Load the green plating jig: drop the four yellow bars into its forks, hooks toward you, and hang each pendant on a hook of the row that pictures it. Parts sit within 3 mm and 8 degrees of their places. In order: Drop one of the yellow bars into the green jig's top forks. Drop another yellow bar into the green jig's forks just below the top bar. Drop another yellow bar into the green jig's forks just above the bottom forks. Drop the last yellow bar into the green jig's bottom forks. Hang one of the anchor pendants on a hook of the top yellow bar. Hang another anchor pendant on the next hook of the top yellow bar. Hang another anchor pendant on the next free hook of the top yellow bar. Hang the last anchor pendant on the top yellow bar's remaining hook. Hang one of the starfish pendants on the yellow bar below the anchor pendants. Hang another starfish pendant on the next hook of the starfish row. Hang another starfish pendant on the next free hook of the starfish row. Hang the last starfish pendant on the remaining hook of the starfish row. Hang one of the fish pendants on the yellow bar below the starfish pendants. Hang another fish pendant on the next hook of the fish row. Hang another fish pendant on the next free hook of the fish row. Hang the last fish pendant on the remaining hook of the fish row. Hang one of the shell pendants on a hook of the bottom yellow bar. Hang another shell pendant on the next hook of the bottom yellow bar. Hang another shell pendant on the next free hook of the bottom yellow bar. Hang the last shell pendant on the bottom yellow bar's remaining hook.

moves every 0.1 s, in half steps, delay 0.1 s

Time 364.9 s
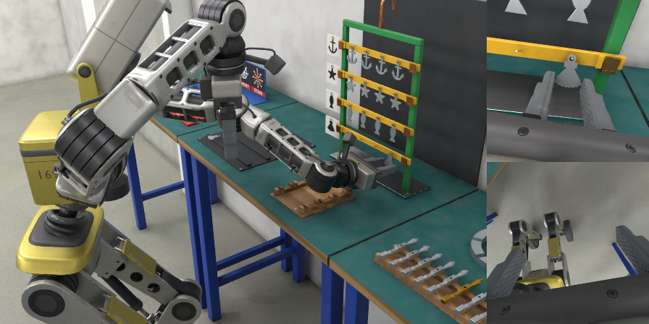C528 R489610470500600500504500400110e442587424 L583675561584517552551510415032e485639575

L500502500501500497500
hold
hold
hold
L500500500500500500510
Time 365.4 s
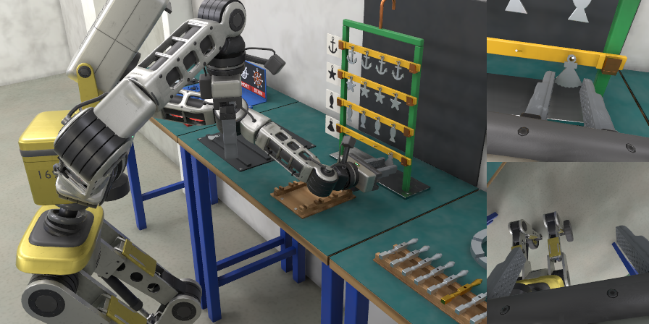C528 R488610470500600500504500400110e442587424 L584675562584513552552510415032e485641574

L500500500500500500509
hold
hold
L492498494
L473496484
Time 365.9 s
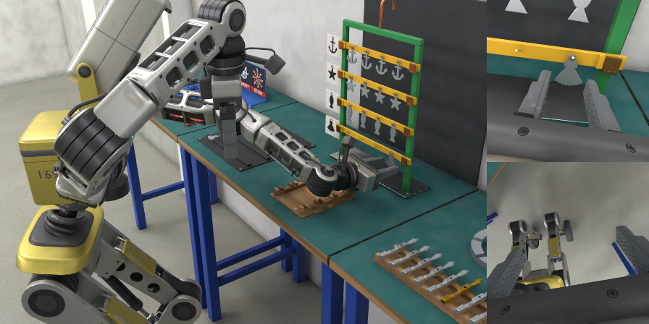C528 R488610470500600500504500400110e442587424 L583675561584513553552510415041e485641574

L453494493495500504500
L439498519489498512500
L434500550485494518500
L435504575481494524500
L434506592477494527500
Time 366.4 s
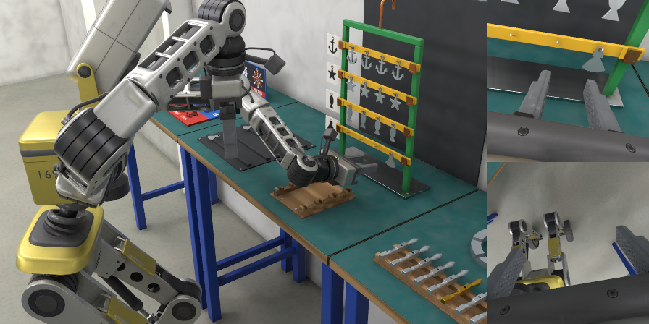C528 R488610470500600500504500400110e442587424 L569675566581525552552508415041e487632588

L434506598477492527500
L433508597477492527500
L435508596476492529500
L436506598476492529500
L436506598476492529500
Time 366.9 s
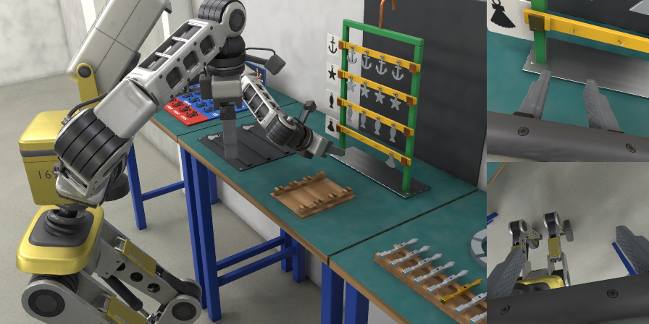C528 R488610470500600500504500400110e442587424 L552676591568555548556503417041e480623620

L438506597475492527500
L438506597475494527500e423488590
L440504598477494527500
L440504598478494529500
L442506598478492529500
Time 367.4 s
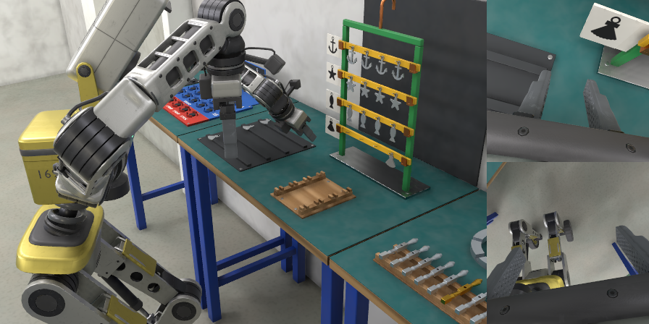C528 R488610470500600500504500400110e442586424 L535677617549579537560500420041e461620646

L444504597477492527500
L444502597477494527500
L445502599477494527500
L447502598477494527500
L449502598478494529500
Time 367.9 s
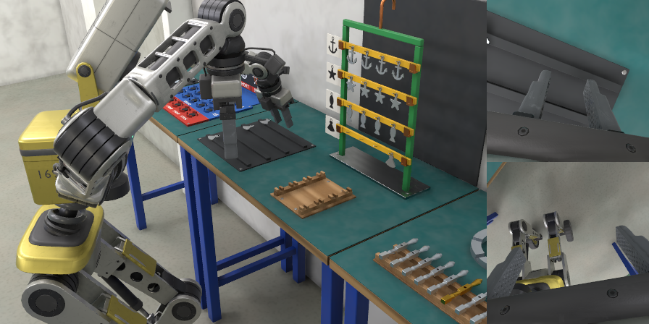C528 R488610470500600500504500400110e442586424 L520678644525595520565499424041e440623659

L448502596478494529500
L449504591479494526500
L456510581482494521500
L469518557488496515500e500500500
L483520531495498510500e506498498
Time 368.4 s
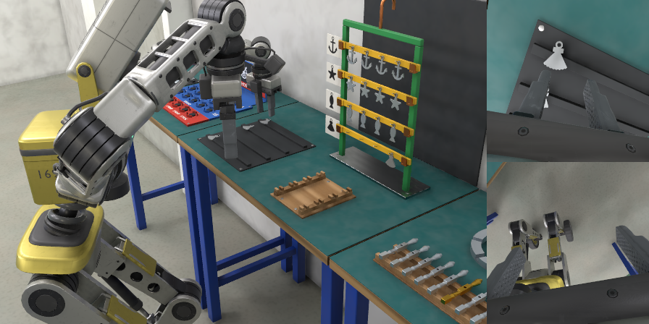C528 R488610470500600500504500400110e442586424 L507680667503600501569499428041e434626661

L494510513e504500499
Le502500499
L500500500500500500500
hold
hold
L500512500
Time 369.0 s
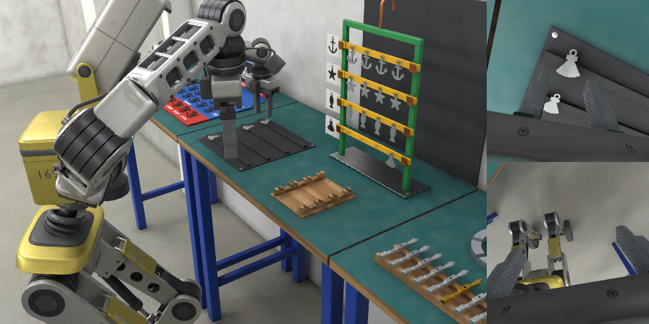C528 R488610470500600500504500400110e442586424 L506682670500600500570500428041e434625661

L500524500
L500528500
L500524500
L502520499
L500518500
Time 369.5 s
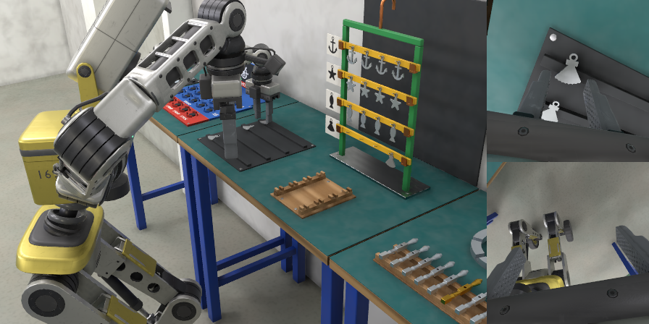C528 R488610470500600500504500400110e442586424 L506687670500600500570500428041e434627661

L500510500
hold
L500502500500498500486
hold
L500502500500500500500
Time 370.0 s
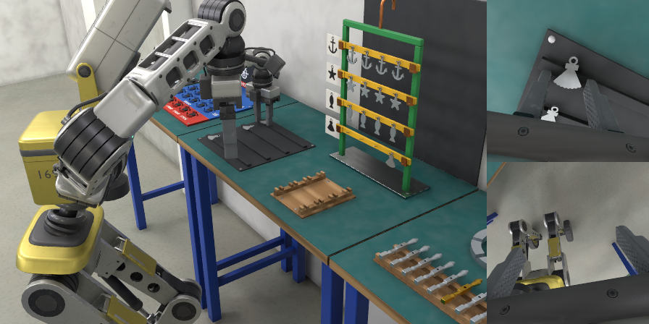C528 R488610470500600500504500400110e442586424 L506689670500600500570500429033e435627661

hold
L500498500
L501478497
L505456490503500497500
L521448463509502489500
